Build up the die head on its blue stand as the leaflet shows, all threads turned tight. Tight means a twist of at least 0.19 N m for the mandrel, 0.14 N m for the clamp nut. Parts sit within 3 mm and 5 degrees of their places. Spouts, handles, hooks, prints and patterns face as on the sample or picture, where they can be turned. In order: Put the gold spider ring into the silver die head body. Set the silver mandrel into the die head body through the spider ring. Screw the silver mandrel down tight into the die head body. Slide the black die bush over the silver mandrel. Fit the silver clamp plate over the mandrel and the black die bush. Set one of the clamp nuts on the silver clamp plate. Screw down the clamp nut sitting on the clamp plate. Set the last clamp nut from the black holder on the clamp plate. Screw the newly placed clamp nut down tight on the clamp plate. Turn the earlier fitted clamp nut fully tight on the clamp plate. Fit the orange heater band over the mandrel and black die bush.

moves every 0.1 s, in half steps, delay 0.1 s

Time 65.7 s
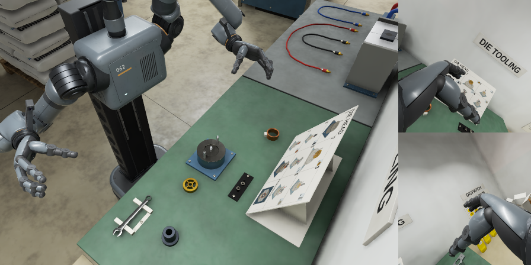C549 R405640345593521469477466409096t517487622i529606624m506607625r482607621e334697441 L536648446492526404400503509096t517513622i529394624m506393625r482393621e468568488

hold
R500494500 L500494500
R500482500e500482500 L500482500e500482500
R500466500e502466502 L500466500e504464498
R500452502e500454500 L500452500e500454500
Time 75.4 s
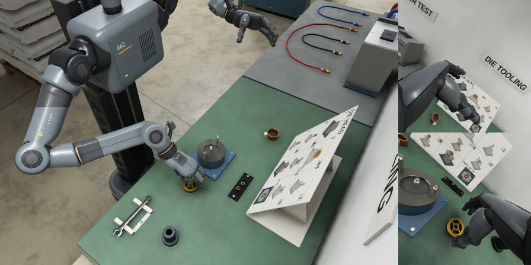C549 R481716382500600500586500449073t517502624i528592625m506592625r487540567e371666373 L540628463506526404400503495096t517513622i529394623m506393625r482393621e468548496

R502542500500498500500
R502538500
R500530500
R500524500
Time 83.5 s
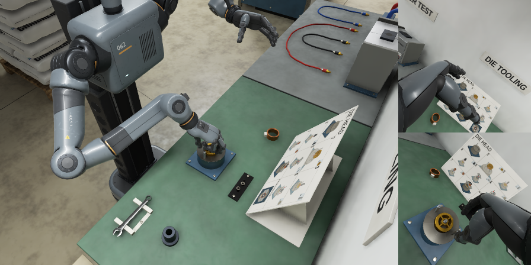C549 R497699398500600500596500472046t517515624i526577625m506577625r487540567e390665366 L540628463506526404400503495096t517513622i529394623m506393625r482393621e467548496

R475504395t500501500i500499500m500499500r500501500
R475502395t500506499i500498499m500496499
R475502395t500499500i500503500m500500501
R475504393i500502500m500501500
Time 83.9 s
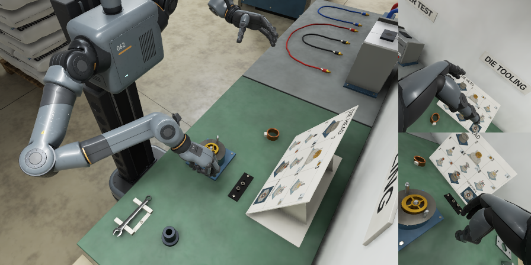C549 R492699375500600500596500473038t517519623i526574624m506575624r487541567e378655364 L540628463506526404400503495096t517513622i529394623m506393625r482393621e467548496

R475504393r500499500
R475504393
R475504395
R475502395
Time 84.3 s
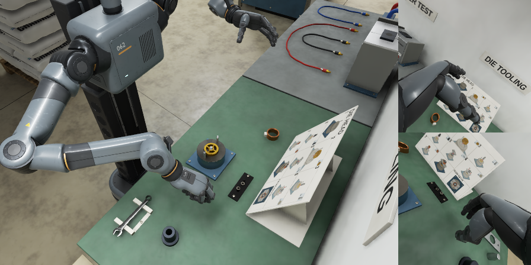C549 R486700352500600500596500472041t517518624i526576625m506576624r487540567e372646363 L540628463506526404400503495096t517513622i529394623m506393625r482393621e467548496

R475502395
R475502393
R473504393
R475504395
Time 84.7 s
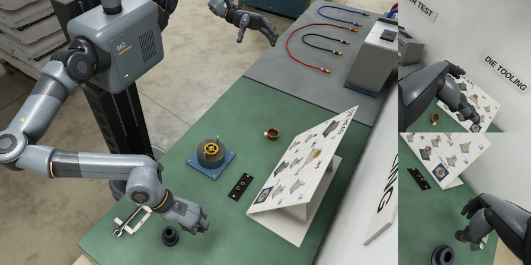C549 R481701332500600500596500472041t517518624i526576625m506576624r487540567e372643362 L540628463506526404400503495096t517513622i529394623m506393625r482393621e467548496

R476502401
R479504411
R483514432
R489526455
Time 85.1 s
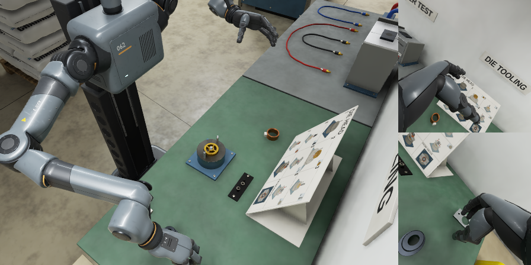C549 R476702311500600501596500472041t517518624i526576625m506576624r487540567e376643360 L540628463506526404400503495096t517513622i529394623m506393625r482393621e467548496

R494530477
R499524494
R500514500
R500506502
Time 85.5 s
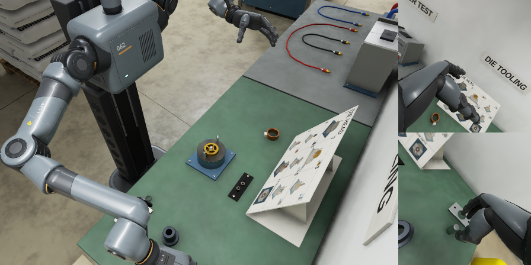C549 R475707304500600500596500472041t517518624i526576625m506576624r487540567e379646360 L540628463506526404400503495096t517513622i529394623m506393625r482393621e467548496

hold
R500500502500498502500
hold
R500500500500500500500
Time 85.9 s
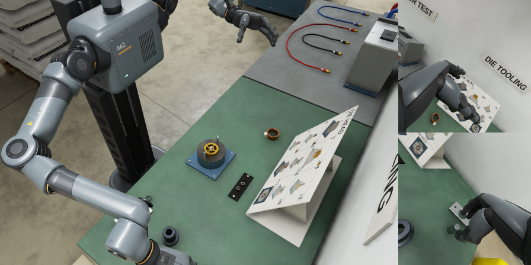C549 R475708305500600500596500473041t517518624i526576625m506576624r487540567e379646360 L540628463506526404400503495096t517513622i529394623m506393625r482393621e467548496

hold
R498512502
R496524504
R496534504
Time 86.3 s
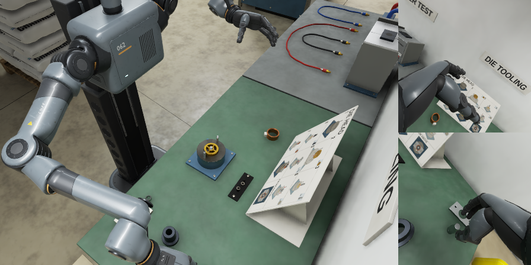C549 R475709305500600500596500473041t517518624i526576625m506576624r487540567e379647360 L540628463506526404400503495096t517513622i529394623m506393625r482393621e467548496

R500536500
R502538500
R500538500
R500532500
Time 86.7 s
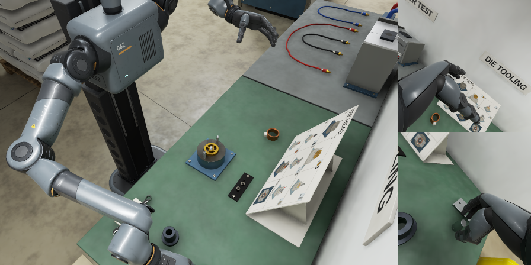C549 R474717305500600500596500473041t517518624i526576625m506576624r487540567e380650361 L540628463506526404400503495096t517513622i529394623m506393625r482393621e467548496

R500526500
R500514500
hold
hold
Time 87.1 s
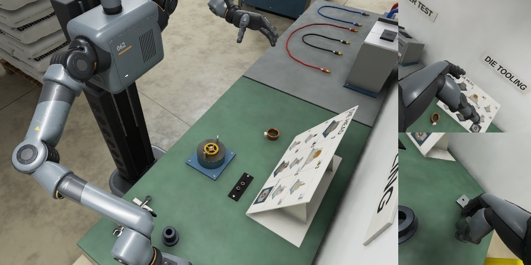C549 R474722305500600500596500473041t517518624i526576625m506576624r487540567e382653362 L540628463506526404400503495096t517513622i529394623m506393625r482393621e467548496

hold
hold
hold
R498498500
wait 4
R500502502t500503500i500497500m500498500
Rt500509500i499492500m500492500
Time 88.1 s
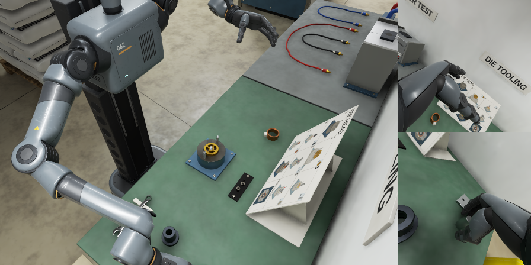C549 R474722305500600500596500473041t517518624i526576625m506576624r487540567e381653362 L540628463506526404400503495096t517513622i529394623m506393625r482393621e467548496

Rt500512500i499488500m500489500
Rt500511500i499488500m500488500
Rt500502500i500499500m500498500
Rt501506498i500498499m500499499r500501499
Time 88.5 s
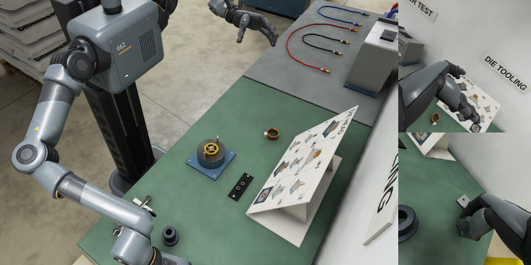C549 R474722305500600500596500473019t517529624i525564625m506565625r487540567e381653362 L540628463506526404400503495096t517513622i529394623m506393625r482393621e467548496

R500500500t502521492i499491496m500493496r500500497
Rt504533485i499483494m500485493
R502496500t504531485i499483493m500484492r500500497
R500484500t503526490i499483495m500484494r500500497
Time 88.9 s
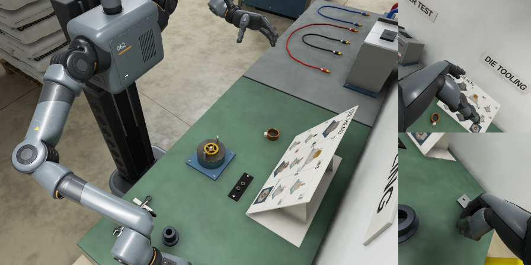C549 R474723305500600500596500473015t517533622i525564624m506566624r487540564e381653362 L540628463506526404400503495096t517513622i529394623m506393625r482393621e467548496

R500472500t502521492i499486495m500486495r500500497e492480495
R500468502i499486496r500500497
R500470502t503524490i499486495r500500497
R500482500t503528488i499484494m500485493
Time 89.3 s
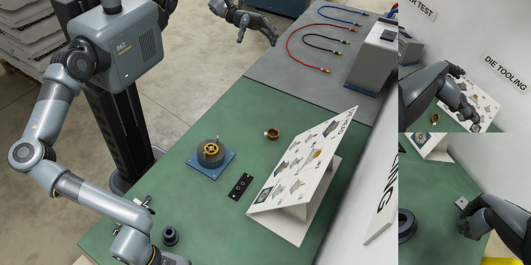C549 R474718305500600500596500473015t517532622i525563624m506565624r487540560e380649361 L540628463506526404400503495096t517513622i529394623m506393625r482393621e467548496

Rt504531486i499482493m500483492r500501498
Rt504533485i498481493m500482492r500501498
hold
R500498504r500501499
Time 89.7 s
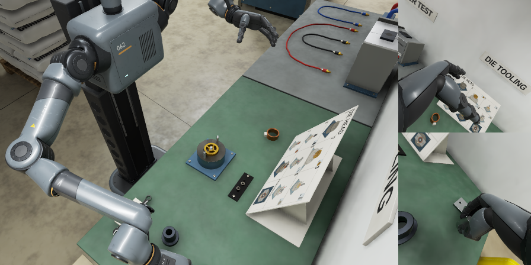C549 R474716305500600500596500473015t517533622i525563624m506565624r487541558e380649361 L540628463506526404400503495096t517513622i529394623m506393625r482393621e467548496

R502494514500494500500
R507490529500488500500
R513484552500480500500
R516480574500474500500
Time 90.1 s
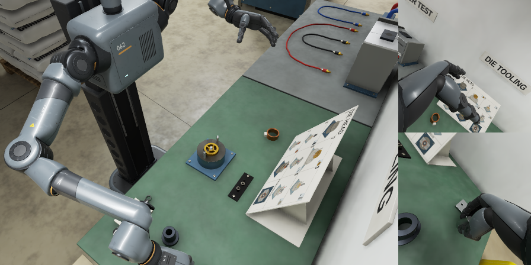C549 R475715308500600500597500477015t516533622i525563624m506565624r487542557e379648361 L540628463506526404400503495096t517513622i529394623m506393625r482393621e467548496

R520476591500466500500
R523472601500462500500
R525472603500462500500
R525474603502462500500
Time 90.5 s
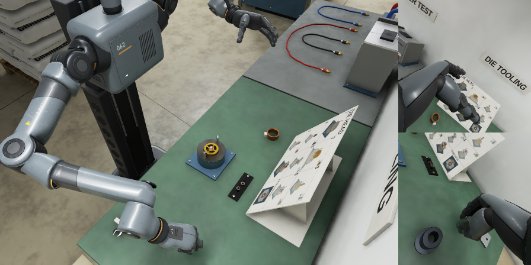C549 R480710329500600499600500504015t516533622i525563624m506565624r487542557e375646361 L540628463506526404400503495096t517513622i529394623m506393625r482393621e467548496

R525474603502460500500
R525472603500460500500
R523472603500460500500e517496494
R525472603500462500500
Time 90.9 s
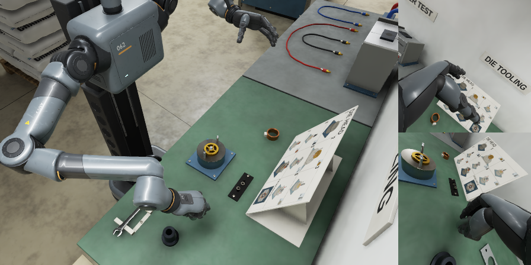C549 R485704351500600499595500533015t516533622i525563624m506565624r487542557e378646361 L540628463506526404400503495096t517513622i529394623m506393625r482393621e467548496

R525472603500462500500
R525472603502460500500
R525472601502460500500
R525472603500462500500
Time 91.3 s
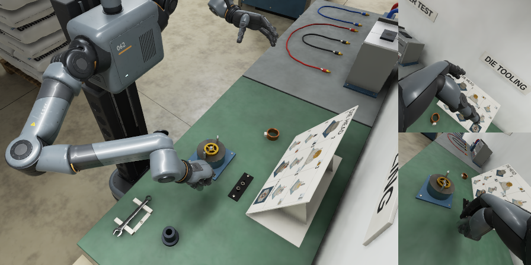C549 R491698373500600500581500559015t516533622i525563624m506565624r487542557e385648360 L540628463506526404400503495096t517513622i529394623m506393625r482393621e467548496

R525472603500462500500
R523472601500462500500
R525472601500462500500
R524476599502462500500
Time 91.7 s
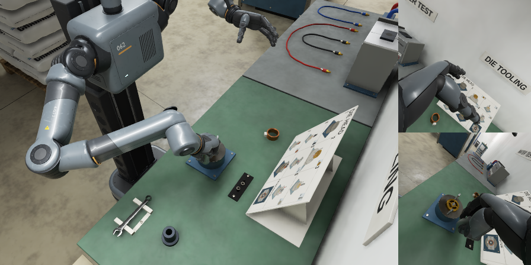C549 R495693393500600499564500577015t516533622i525563624m506565624r487542557e395651359 L540628463506526404400503495096t517513622i529394623m506393625r482393621e467548496

R519492583502464502500
R515512562500466500500
R509532533500472500500t506532485r500501500
R502544514500478500500
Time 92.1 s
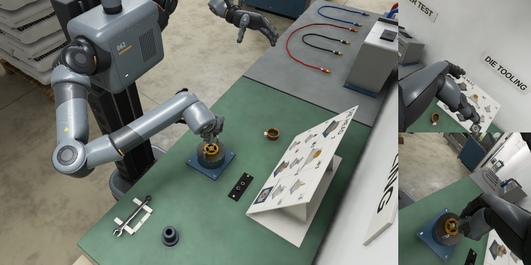C549 R500692411500600499540501591015t516533622i525563624m506565624r487542557e409654362 L540628463506526404400503495096t517513622i529394623m506393625r482393621e467548496

R500540502500484500500
R500528500500488500500
R500514500
hold
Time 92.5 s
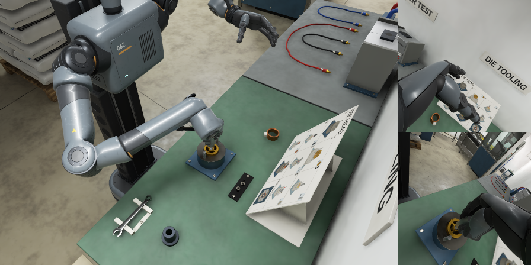C549 R500701412499600500527501596015t518532623i525563624m506565624r486543557e413657364 L540628463506526404400503495096t517513622i529394623m506393625r482393621e467548496

hold
hold
R500506496502500498500
R501512494
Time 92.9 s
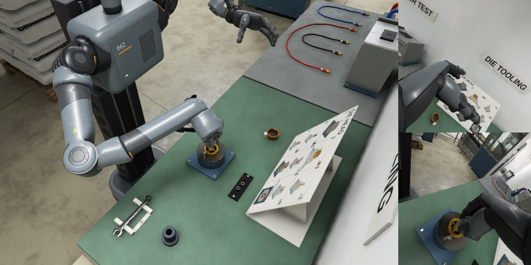C549 R500701412500600500527500596015t518532623i525563624m506565624r486543557e412657364 L540628463506526404400503495096t517513622i529394623m506393625r482393621e467548496

R500512496
R500510500
hold
hold
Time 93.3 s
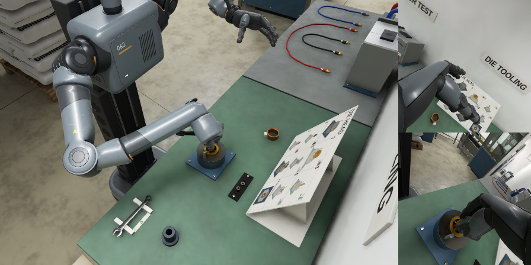C549 R501703412500600501527499596015t518533623i525563624m506565624r486543557e412658364 L540628463506526404400503495096t517513622i529394623m506393625r482393621e467548496

hold
R500500500500524500500
R500500500500550500500
R500500500500578498500t503532485m500482491
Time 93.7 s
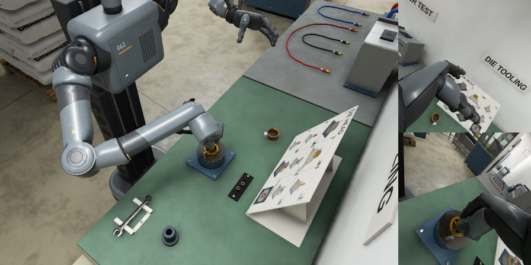C549 R500703412500600500538500592015t518533623i525563624m506565624r486543557e410658364 L540628463506526404400503495096t517513622i529394623m506393625r482393621e467548496

R500500500500598498500
R500500500502608498500
R500500498502612498500 L500500498
R500498498500612498500
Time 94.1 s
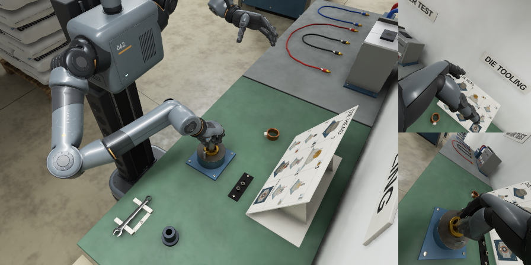C549 R500704413500600500594500535015t518533622i525563624m506565624r486543557e396666367 L540628463506526404400503495096t517513622i529394623m506393625r482393621e467548496

R500498496500612498500
R500498496500614498500
R501498494500612500500 L498500498
R501498494500614500500
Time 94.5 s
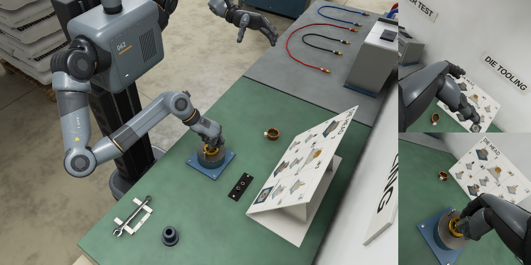C549 R501704413500600500590500456015t518533622i525563624m506565624r486543557e402682381 L540628463506526404400503495096t517513622i529394623m506393625r482393621e467548496

R499498492500608500500e576544579 L498500496
R499498494498584500500e562526561
R499496494498556500500e540524561
R499496492500542500500e516546616
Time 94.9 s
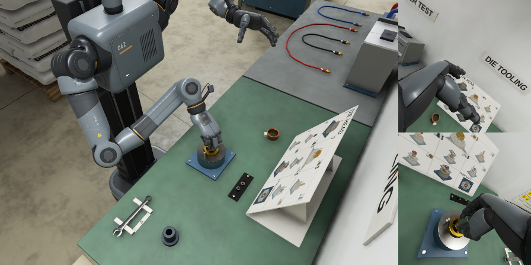C549 R502704413501600500547499412015t518532623i525563624m506564624r486543557e414689396 L541629463506526404400503495096t517513622i529394623m506393625r482393621e467548496

R497496492500540500500e508548650
R495496493498538502500e511528638
R495498493498538502500t501523492i499488496m500489496e516510612
R495498493500528502500t500505499i500497499m500497499e516500576
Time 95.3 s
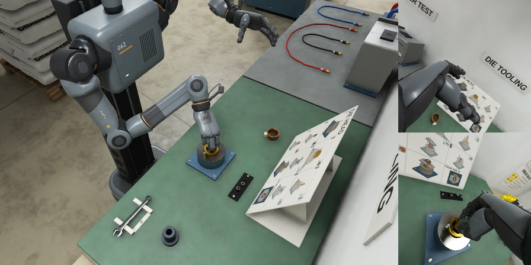C549 R502704413500600500521500402015t518531623i525562624m506564624r486543557e417696425 L541629463506526404400503495096t517513622i529394623m506393625r482393621e467548496

R493498493500514502500t500499500i500501500m500501500
Rt500499500i500501500m500501500 L496498498
R496500498t499500499i500502500m500503500
Rt499501499i500502500m500503500
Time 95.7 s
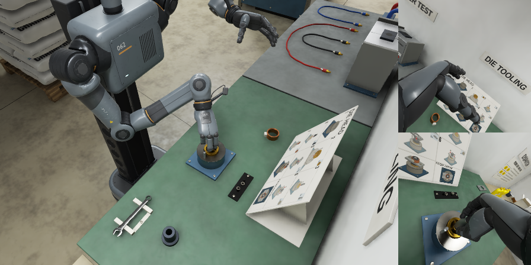C549 R501704412500600500514500401022t519526624i525564625m506565624r486543557e418696429 L540628463506526404400503495096t517513622i529394623m506393625r482393621e467548495

Rt499498499i500505500m500505500r500499502 L500500502
Rt498498500m500503501r500498506
R502500502500492500500t498498500r500498507
R503500508500478500500r500499506e489502471
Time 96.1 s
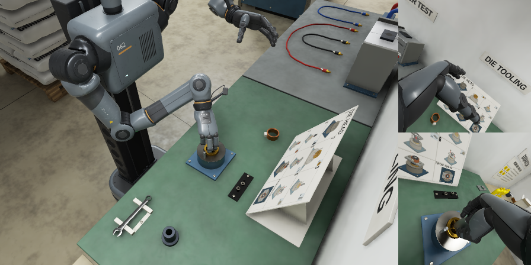C549 R501704412500600500515500401028t517524623i525568625m506569624r487541561e418696429 L540628463506526404400503495096t517513622i529394623m506393625r482393621e467548496

R503502508500454502500i500501500r500500504e474506447
R500500502500430502500e452506437
R498500500500410500500e438502421
R496498500500398500500t500501500
